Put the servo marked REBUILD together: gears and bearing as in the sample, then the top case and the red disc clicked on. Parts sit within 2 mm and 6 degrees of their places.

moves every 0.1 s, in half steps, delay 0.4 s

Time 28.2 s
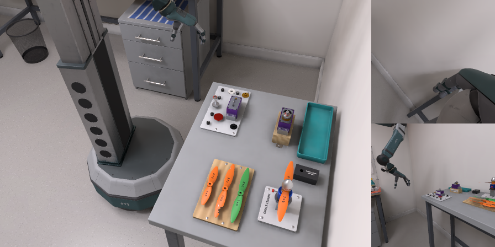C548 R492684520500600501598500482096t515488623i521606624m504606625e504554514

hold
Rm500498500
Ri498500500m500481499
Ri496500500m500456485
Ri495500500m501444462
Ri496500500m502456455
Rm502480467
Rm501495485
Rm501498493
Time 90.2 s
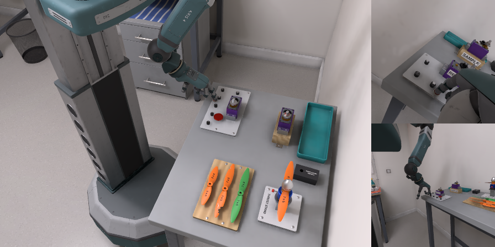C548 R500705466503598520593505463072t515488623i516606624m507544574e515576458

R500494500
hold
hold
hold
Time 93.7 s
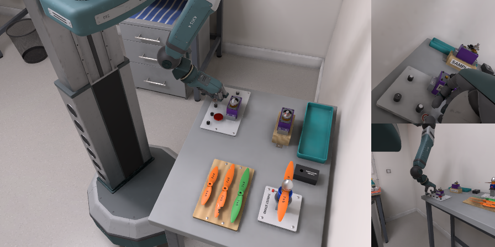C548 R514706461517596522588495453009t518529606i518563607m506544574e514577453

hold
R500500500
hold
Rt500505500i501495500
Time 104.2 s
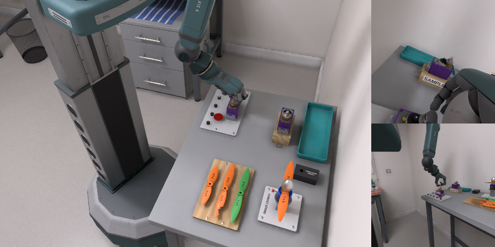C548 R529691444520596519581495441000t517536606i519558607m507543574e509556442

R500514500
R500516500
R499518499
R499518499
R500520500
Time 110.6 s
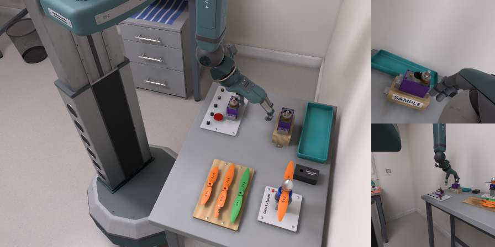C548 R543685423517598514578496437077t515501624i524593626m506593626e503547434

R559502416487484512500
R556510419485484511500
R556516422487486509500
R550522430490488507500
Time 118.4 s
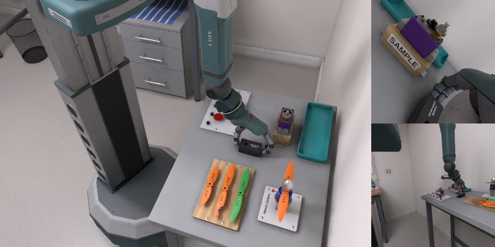C548 R539704405496599489593500463071t515503624i524590625m506590625e503564424

R500500500
hold
Rt500506500i500493500m500494500
R499496499506506500500t500512500i500487500m500488500
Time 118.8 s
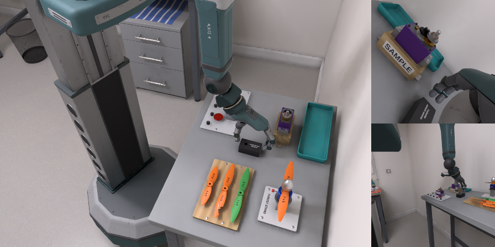C548 R539700406496599490593500463071t515503624i524590625m506590625e502560424

R500494497511514501500t500512500m500488500
R500492494517522501500t500511500i500488500m500488500
R500492494521526502500t500510500i500488500m500488500
R499492493525534504500t500509500i500488500m500488500
R496492493529540506500t500509500i500495500m500490500
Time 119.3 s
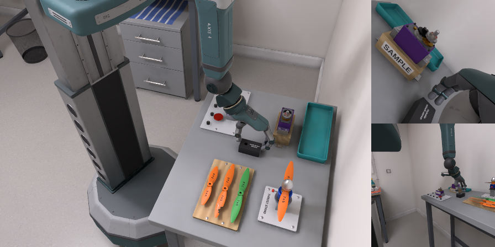C548 R539700405495600493591502459052t515513624i524579625m506580625e502559424

R495492488532548506500t500509500i500495500m500495500
R494494487532554506500t500503499
R492496488532556509500t501517495i499488497m500491497
R491498490531556510500t500505499i500497499m500497499
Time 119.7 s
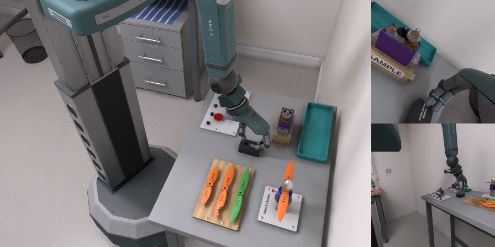C548 R538698405493599512579513440028t515523624i524567625m506567625e500557423

R489498488529558511500t501517495i499493498m499492497
R488500490526558511500t500496502i500503501m500502501
R488500490525560512500t499493503i500504502m500504502
R486502491523558514500t499490503
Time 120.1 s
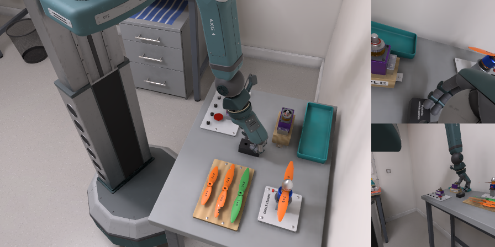C548 R537697404497594534554530422012t516533622i524560624m506561624e499555421

R488502490521556514500
R488502492518552514500t500498500i500501500
R489500494514544512500
R492500494509534510500
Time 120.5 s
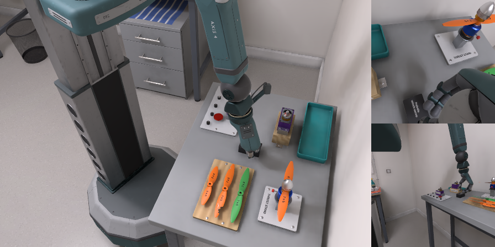C548 R535697402509585552510551415016t515532624i523563626m506562625e497556418

R493504495507524507500
R494508497505516506500
R496506498503510503500
hold
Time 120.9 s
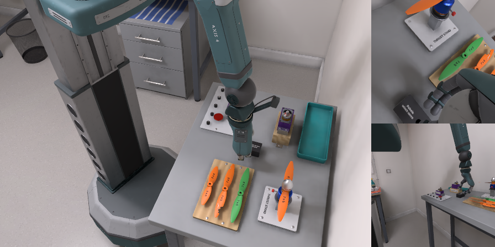C548 R533697401520581556478559422018t515530624i523564626m506563625e497557417

R500500500500500500500
hold
R500502500
R500510503
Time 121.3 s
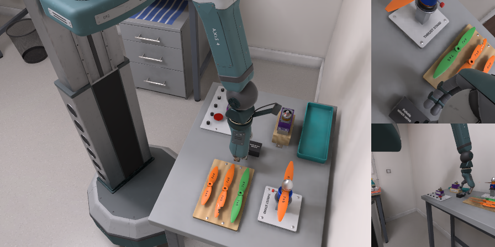C548 R533698401522580556470560426019t515530624i523564626m506563625e497558416

R498520507500502500500
R500524508
R502524509
R503520506
R501516504
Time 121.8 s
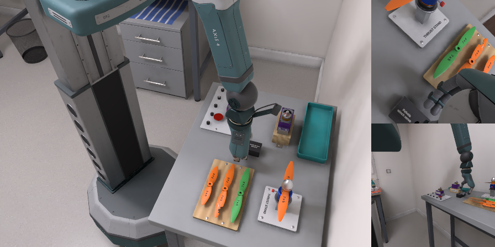C548 R533699401522580556471560426019t515530624i523564626m506563625e497559416

hold
hold
hold
R503502497500484500500t500501500i500499500
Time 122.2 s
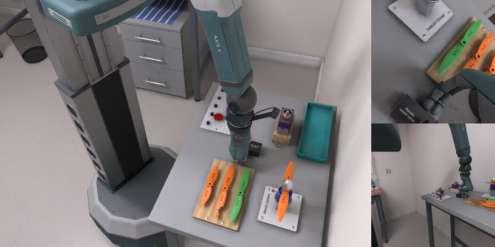C548 R533704403523580556470560426019t515530624i523564626m506563625e498564417

R507502493500466500500t501506499i500497499m500497499
R510502491500452500500t501507499i500496499
R510500491500444500500t501508498m500497499
R512502492500440500500
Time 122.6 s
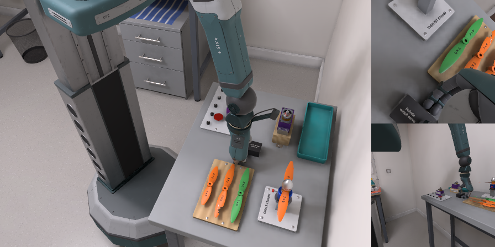C548 R533704403522580556470560426019t515529624i523564626m506563625e498564417

R515502492500438500500
R517502495500436500500
R519502497499436499500m500499500
R517502498499436499500
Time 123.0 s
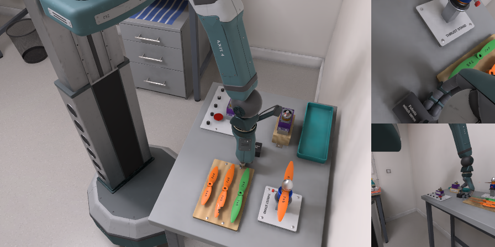C548 R534704401505580560494560420016t515530624i524562625m506561625e498566416

R517502501500434500500
R517502504500434500500
R517502506500434500500
R515502505500442500500
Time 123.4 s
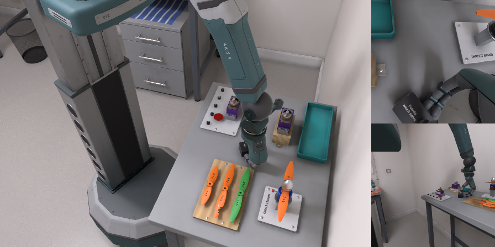C548 R537704400475580555533560427016t516530624i524562625m506560624e499570418

R513502505500454500500
R506502503499472499500
hold
R500502500500498500500
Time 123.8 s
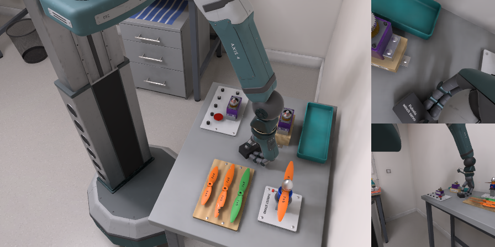C548 R539704400455580540559560447015t516530624i524562625m506560624e501573419

hold
hold
R499500501t500505499
R499498501t500502500i500499500
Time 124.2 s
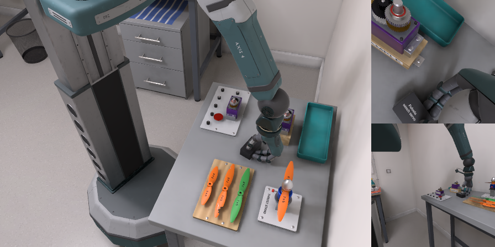C548 R540704400448580529570560461015t516530624i524562625m506560624e502574421

Rt500498500i500501500m500501500
R500496500t500496500i500503500m500503500
R500486500t500494500i500506500m500506500
R500474500499500499500t500486500i500515500m500517500
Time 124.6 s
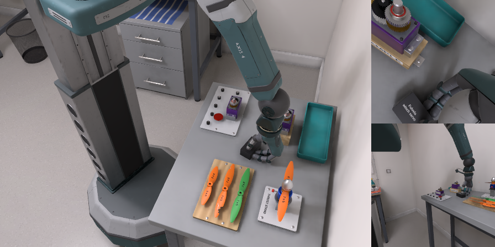C548 R540704400447580529570560461015t515531624i524562625m506560625e502574421

R500476500496502493500
R497482503491506487500i500510500m500512501
R496486504488508481500
R496486504487508477500
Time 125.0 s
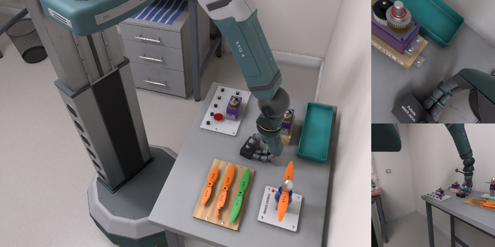C548 R540702400447580529570560461023t515526624i524566625m506564625e502571421

R494488505484510474500
R491490508483510469500
R491492511484510468500
R491494514484510468500
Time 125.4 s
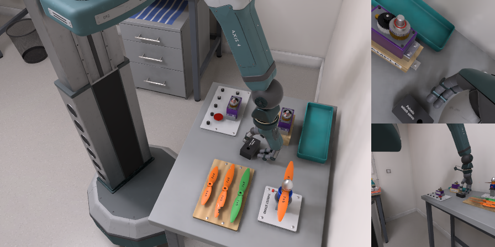C548 R540699401458587526574550454047t515516624i524578625m506578625e501562421

R492498512486508470500
R492500512487506471500
R494500511490506477500
R495500510492504480500
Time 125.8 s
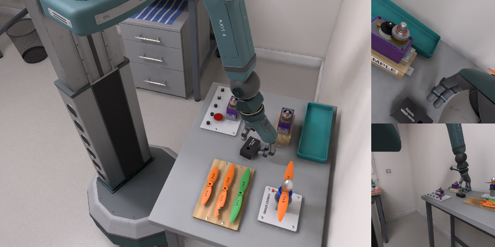C548 R539697402476595519578530446048t515515624i524578625m506578626e500557422

R497502508494504484500
R495502507495502488500
R497502506
hold
